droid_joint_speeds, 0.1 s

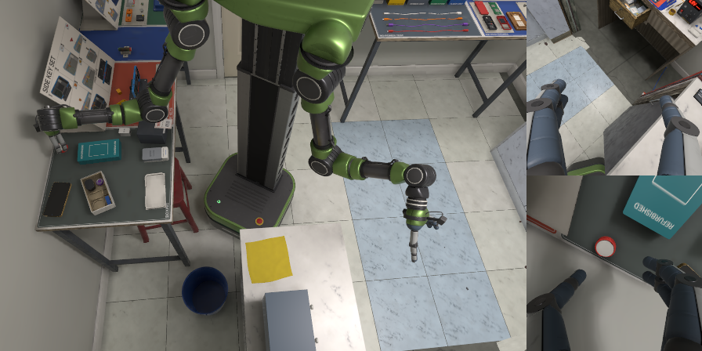R joints 43 22 84 -40 -80 -109, 458 -676 95, 12 -17 -98, 39 91 -11, 80, tips 0 -49 145, 12 48 147, -12 48 147. L joints 82 12 118 46 -91 89, 253 738 247, 20 61 -77, 97 -23 7, 126, tips 0 75 145, 12 -74 147, -12 -74 147. Torso joints 680. Base. Camera 818 345 1332, -44 -15 -89, -44 90 6

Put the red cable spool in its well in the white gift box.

[0.08, 0.17, -0.38, 0.10, 0.03, -0.08, 0.36, 0.000, 0.000, 0.000, 0.000, 0.000, 0.000, 0.000, 0.000, 0.000, 0.00, 0.00, 0.00, 0.00, 0.00, 0.00, 0.00, 0.000, 0.000, 0.000, 0.000, 0.000, 0.000, 0.000, 0.000, 0.000, 0.000, 0.000, 0.000, 0.00]
